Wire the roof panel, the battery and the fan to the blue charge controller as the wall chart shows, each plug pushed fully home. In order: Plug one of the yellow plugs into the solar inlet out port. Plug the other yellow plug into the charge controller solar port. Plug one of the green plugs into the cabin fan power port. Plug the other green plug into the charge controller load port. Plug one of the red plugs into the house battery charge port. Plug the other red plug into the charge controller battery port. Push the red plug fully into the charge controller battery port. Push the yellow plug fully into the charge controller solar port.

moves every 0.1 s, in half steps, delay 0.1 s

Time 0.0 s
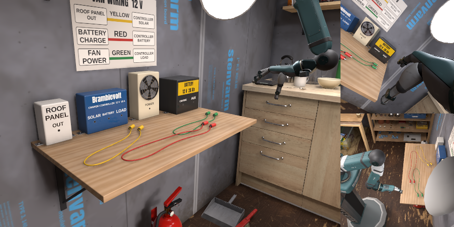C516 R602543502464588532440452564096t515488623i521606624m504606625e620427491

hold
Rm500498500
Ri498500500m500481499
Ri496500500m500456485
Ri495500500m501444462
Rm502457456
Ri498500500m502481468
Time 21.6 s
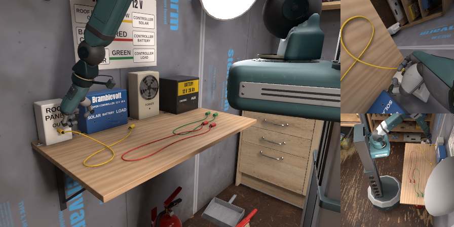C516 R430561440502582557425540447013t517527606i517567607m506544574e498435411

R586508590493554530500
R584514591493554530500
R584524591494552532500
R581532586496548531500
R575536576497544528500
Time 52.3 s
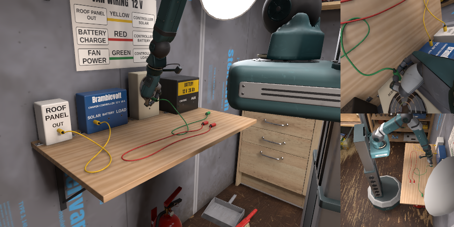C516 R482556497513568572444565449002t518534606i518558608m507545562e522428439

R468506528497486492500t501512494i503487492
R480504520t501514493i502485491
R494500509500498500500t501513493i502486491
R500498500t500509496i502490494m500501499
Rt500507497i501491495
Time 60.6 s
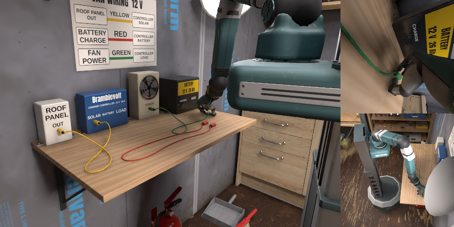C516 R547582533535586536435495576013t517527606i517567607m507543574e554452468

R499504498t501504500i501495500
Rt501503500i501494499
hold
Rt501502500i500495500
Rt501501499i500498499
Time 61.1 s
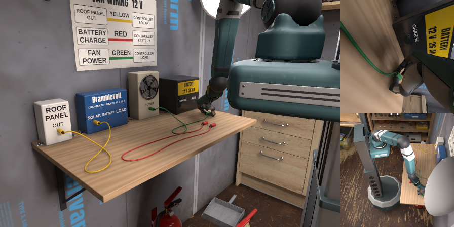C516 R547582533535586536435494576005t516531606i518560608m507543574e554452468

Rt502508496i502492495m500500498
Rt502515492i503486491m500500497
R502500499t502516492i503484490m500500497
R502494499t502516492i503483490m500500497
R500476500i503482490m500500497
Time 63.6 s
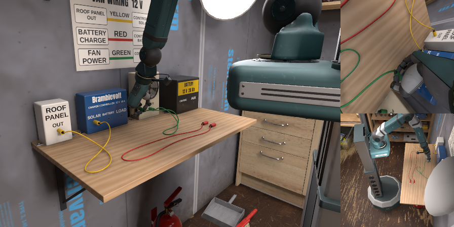C516 R471564476515574565429554455002t517535605i519558608m507545562e513430431

R415540478500470488500
R439546501
R462538510
R481520507500500500500
R492506503t503513493i503483488
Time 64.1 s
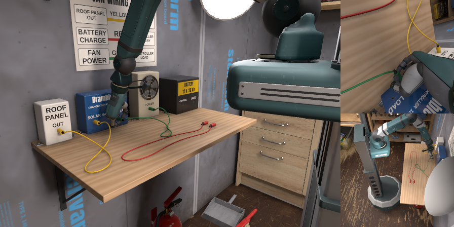C516 R452572471507574567446559440002t517535605i519558608m507545562e502441429

Rt502509496i502487491m500500499
Rt501505499i501490494
Ri501491494
R501500502
R506500510m500500501
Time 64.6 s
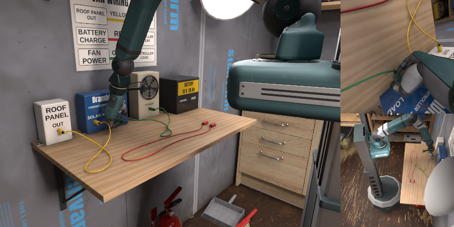C516 R451573472506574567446559440003t518534606i518558608m507545562e502442430

R514498522503502501500
R520498532
R524498537503502501500
R523498540503502501500
R516498537503502501500
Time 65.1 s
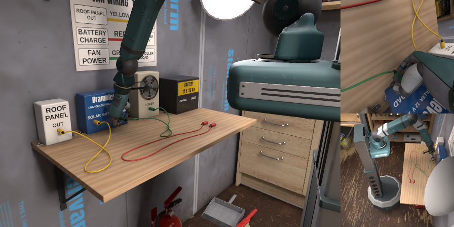C516 R455573478507573568445560442003t518533607i518558608m507545562e504442433

R507498529
R497500521500502500500
R491500515
R493500512
R494500509
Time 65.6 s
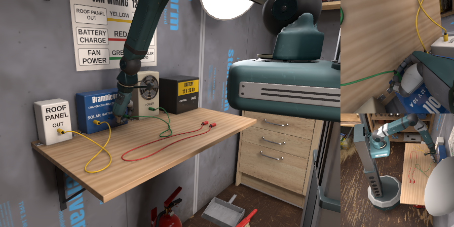C516 R455573485508572569444560443003t518533607i518558608m507545562e505444436

R494500506
R493498507
R491498508
R489496512t500508496i502490494
R487496513t500510495i503488493
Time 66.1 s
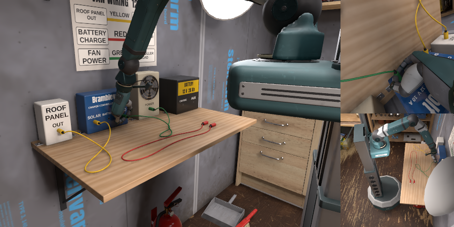C516 R454573486508572569444560443003t518533607i518558608m507545562e504445436

R487496513t500511494i503487491
R489498512t500513494i501485491
R489500509t501515492i498486491
R487498513t502516492i502483489
R487496513501500502500
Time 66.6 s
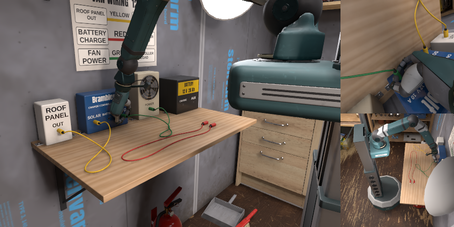C516 R453573487509572569444561443002t518534605i519558607m507545563e504447437

hold
hold
hold
R498494504t500508497i502490495
R500494500t500501500i500499500
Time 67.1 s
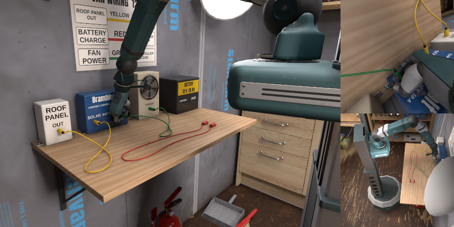C516 R452573488508572569445561443002t518534605i518558607m507545563e504447437

Rt500498500i500502500
R500496500t500495499i499504499
R500496500500500500500t500493499i499508499m500499503
R501494494t500493501i499508499m500499506
R506486480500498500500t500497501
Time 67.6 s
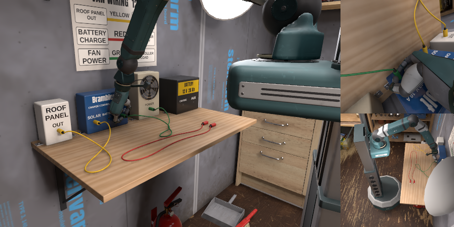C516 R453572488508572569444561443011t517528605i518565607m507544564e504445436

R512474464500496500500i500501500m500500506
R530458450500496500500m500500506
R552452443499502503500
R581460460499518510500
R604476484499538517500m499500502
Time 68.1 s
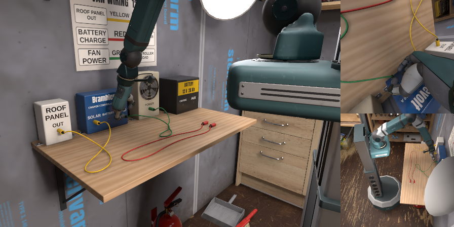C516 R460563477506572569443560443014t518527606i517567607m507544573e511431430

R613490502499550520500
R611496510498552523500
R607500512499554524500
R606502513499554524500
R604502514499554524500
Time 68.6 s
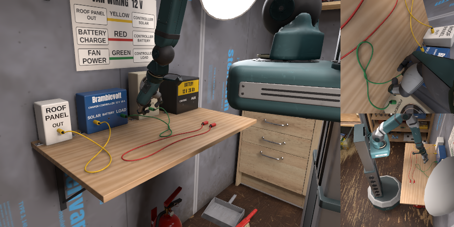C516 R486561477520575563416547471014t518527606i517567607m506544574e520424433

R602502515501552523500
R602502515502552525500
R601504514502552525500
R601510514503554527500
R599516513505554526500
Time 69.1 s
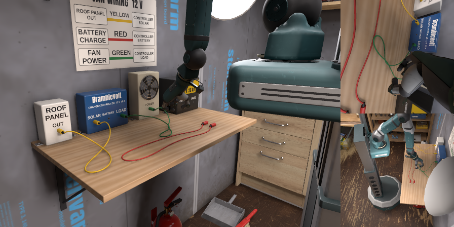C516 R511562479530581551404526514014t518527606i517567607m506544574e531423440

R599522513505552526500
R597524511506552525500
R590526511505548523500
R582526509506544520500
R564522507505534516500
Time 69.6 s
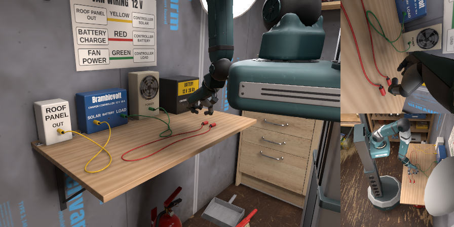C516 R537568481531587539420502560014t518527606i517567607m506544574e544433456

R545516504505524511500
R525508503503512505500
R511504502
hold
hold
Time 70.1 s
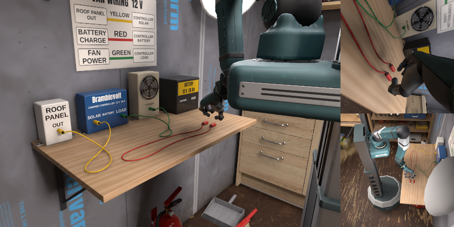C516 R544571482530588537430494571014t518527606i517567607m506544574e548437460

R503506505500502500500
R505514511
R506520517500502500500
R506522517500502500500
R506524513500502500500
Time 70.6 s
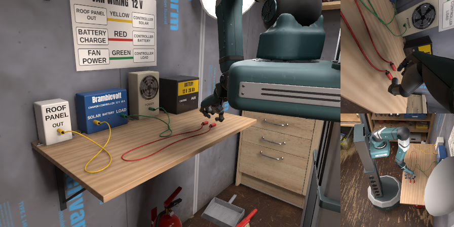C516 R545574484531588536431495572014t518527606i517567607m506544574e548440461

R503524505
R502520503
R502516499
R504514495500502500500
R507512493
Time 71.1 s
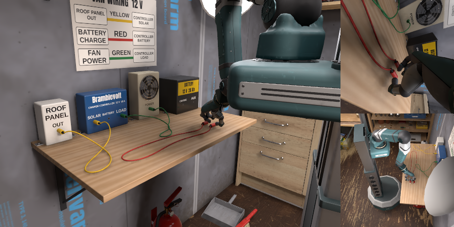C516 R546579486531588536432495573014t518527606i517567607m506544574e549445465

R507512493
R506514494
hold
hold
hold
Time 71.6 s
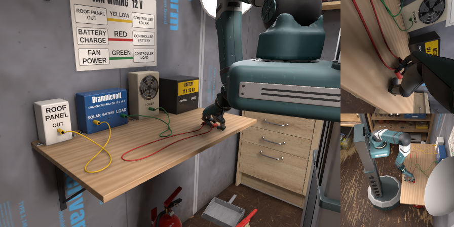C516 R548582484532588535432495573013t517527606i517567607m506544574e549449466

R502504503500502500500t500504501i500495501
R504504507
R503504505
Rt501502501i501495500
Ri501495500
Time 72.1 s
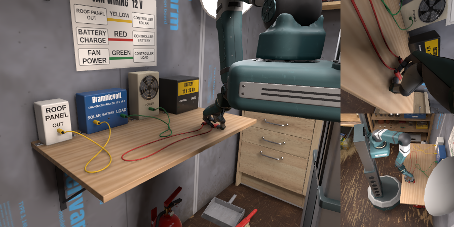C516 R548582485532588535433495574008t517530606i518563608m506544574e550449466

Rt501498500i501494500
Rt501497500i501495500
Ri500495500
R502502499i500495500
R503496498i500498500
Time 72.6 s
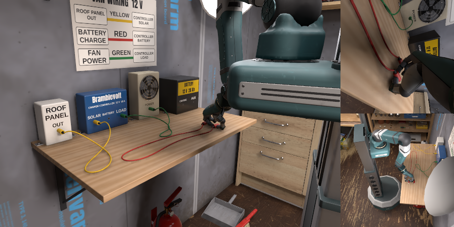C516 R548582486532588535433495574006t517529606i519558608m506544574e550449466

R501478502t501507498i501495497m500500499
R498454508t501515494i502490493m500500497
R492428517498492494500t501513495i502491494
R487418525496482483500t501508497i502492496m500500497
R479436530494468473500t500508496i502490495m500500497
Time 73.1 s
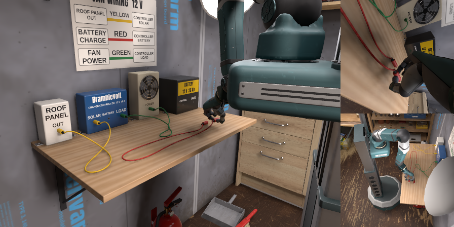C516 R548574487533588535432496573003t518532606i518557608m506544572e550439462

R473462532495458465500t500507496m500500497
R469484534494454461500t500508496i501489494m500500497
R469494534492452462500t500509494i502487492m500500497
R470498531493452464500t501511493i503486491m500500497
R469498529493452464500t501513492i503484490m500500497
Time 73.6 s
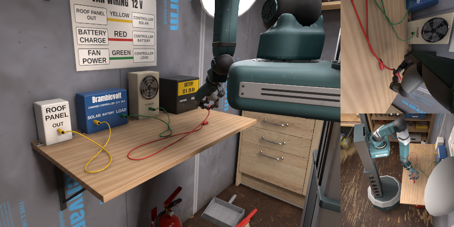C516 R541564496544577547412526540002t518533606i519557608m506544567e547426451

R469498529495450465500t501515491i503482488m501500497
R469500529495450465500t501516490i503481487
R471500528495448465500i504481487m500501498
R471498528494448468500
R469498529494448468500
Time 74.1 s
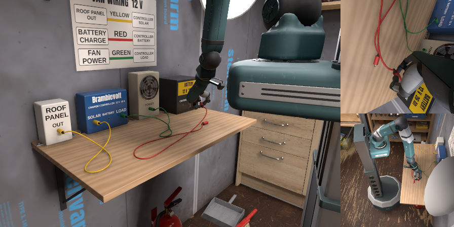C516 R534563504542567561414552503002t518533606i519557608m507544564e544427450

R469500529493448471500
R468502532493446471500
R467504533494448473500
R461518539495452477500
R455530545495458482500
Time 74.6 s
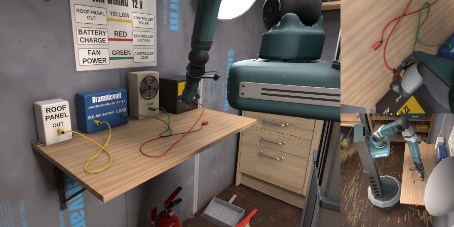C516 R525564513525561576442572461002t518533606i518557608m506545563e539431452

R458538541495472489500
R467534530498486497500
R481520515500496500500
Rt500512493i503484490m500500499
Rt500508495i503488492m500501498
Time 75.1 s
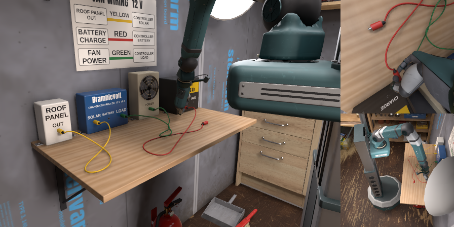C516 R517571521516561578455574451002t518533606i518557608m506545563e535439457

Rt500506497i502490494m500501499
R501500502
R506502510499498498500m500500501
R512502519
R516502528501498497500
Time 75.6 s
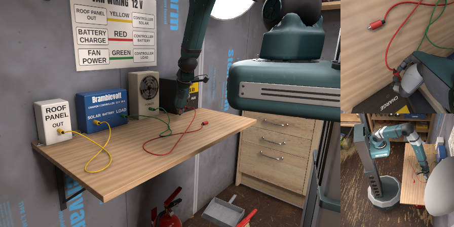C516 R517571522516561578455575451003t518533606i518557608m506546562e536440457

R519504533500496496500
R521504536500496496500
R522504538500496496500
R518502536500496496500
R512504530
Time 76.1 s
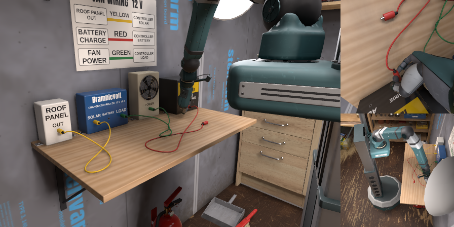C516 R522572531516561578460576449003t518533607i518557608m506546562e539444461

R502502522499498498500
R495500518
R491500513
R493500507
R493500507
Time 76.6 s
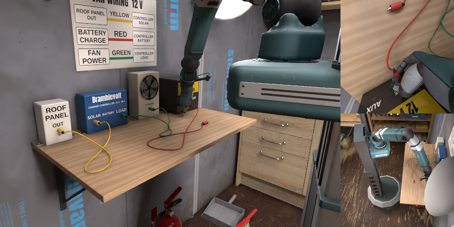C516 R522572536515561578461576448003t518533607i518557608m506546562e539446462

R493498507
R493498507
R491498508t499507496i502489493
R490498511t499509495i503487492
R488498515t499511494i503485491
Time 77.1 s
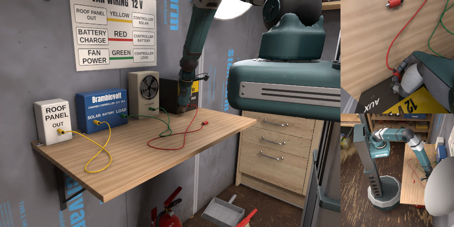C516 R520572537515561577461576448003t518533606i518557608m506546562e538448463

R488498515t500512493i504484489
R486496516t500514492i504482488
R487496518t499516491i504481487
R487496518
hold
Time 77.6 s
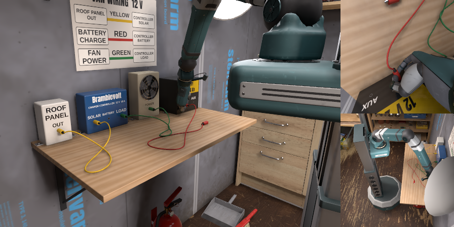C516 R519572538515562577461576447003t519534606i519557608m506546562e538449463

hold
R495496508500500500500t501513494i503486491
R499496506t500504498i501495498
R500496504t500499500i500501500
Rt500496501i500503500
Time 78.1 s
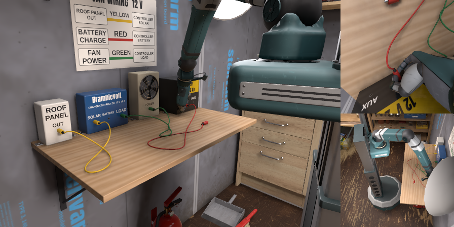C516 R519572538515562577461576447003t519534606i518557608m506546562e538449463

R498498504t500494501i500504500
R501496497t498492501i499509499m500499505
R505488478t498496500i499509499m500499506
R512476459i499505499m500498508
R527460442501504502500m500499507
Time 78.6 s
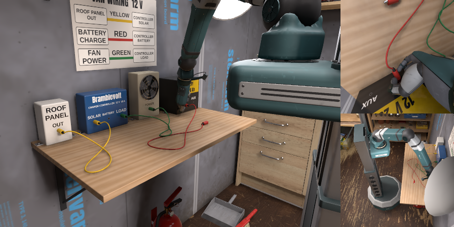C516 R519571537515562577461576447015t518526607i518567608m506545566e538447462

R542452433502512503500i500498500
R542460435505530511500t500501500m500500503
R532476442506546520500m500500502
R519490452507552526500
R514496455508552528500
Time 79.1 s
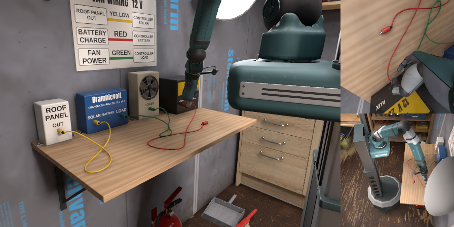C516 R527562522525561576446573459013t518527607i517567608m506543574e542432454

R512500456507552529500
R512500459506552532500
R510500460506550532500
R510500460507550533500
R512502459505548535500
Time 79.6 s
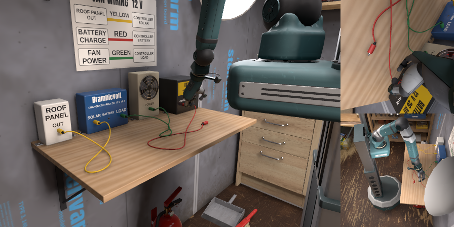C516 R532562509541566563416554499013t518527607i517567608m506543574e544427450

R512506459505548535500
R512510459505546537500
R512514459505546537500
R512518459504546540500
R512520459504544540500
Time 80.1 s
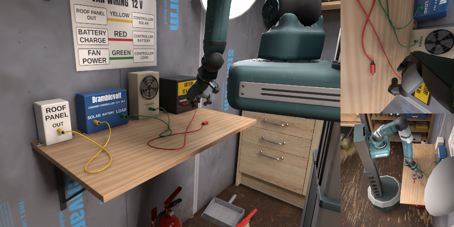C516 R535564499542576549410527535013t518527607i517567608m506543574e544427451

R511524462503540538500
R510524467504536536500
R507520474503528527500
R507516481503518519500
R504508491502510511500
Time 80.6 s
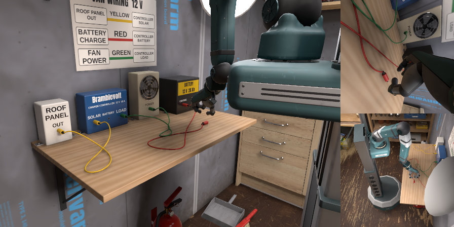C516 R537569490531587539423499564013t518527607i517567608m506543574e544434456

hold
hold
R502510506
R501520513
R503530519499502498500
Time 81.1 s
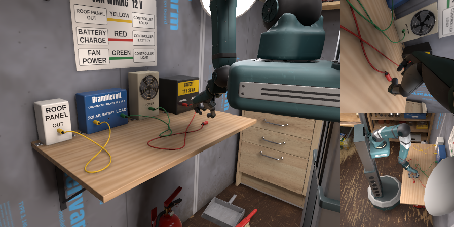C516 R537571489528588538426494567013t518527607i517567608m506543574e544436458

R501534521
R502534515500502500500
R501530509
R500524504
R500518500
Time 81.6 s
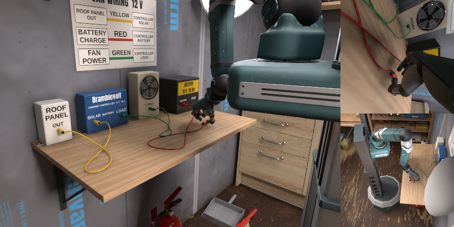C516 R538579493529588537427495568013t518527607i517567608m506543574e544444463

R500510500
hold
hold
hold
R501500502t500504500i500495500
hold
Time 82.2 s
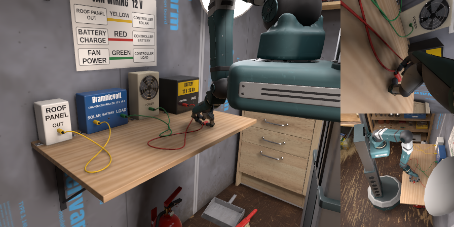C516 R538582494529588538427495568012t518527607i517566608m506543574e544447464

R501500502t500504500i501495500
Rt500503500i501495500
Ri501495500
Rt500498500i500495500
Rt500500499i500497499
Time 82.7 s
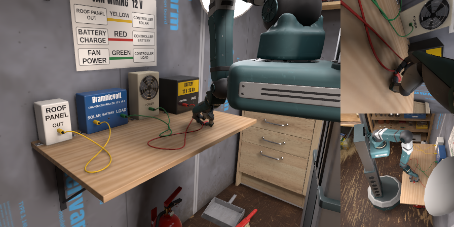C516 R538582494529588538427495568004t518532607i519559608m506543574e544447464

Rt501509495i501492495m500500497
R502496499t502517491i503487491
R500490500t502518491i503485490m500500497
R500474500t502519490i504483489m500500497
R497454499m500500497
